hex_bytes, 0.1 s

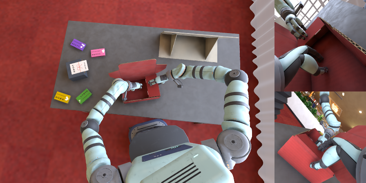R 97 1030 271, -35 94 -6, -92 -35 -17, 48, tips 13 8 105, 17 66 106, 4 71 105. L -24 1091 252, 1 100 0, -94 1 -35, 25, tips 13 -20 104, 18 -58 105, 4 -58 105. Base. Camera 1886, -2 98 21, 100 2 0

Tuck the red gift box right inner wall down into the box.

8207FD82682B7FC81E8D9800800800800800800800800800800800800800800800B97800800800800800800800800800800800800
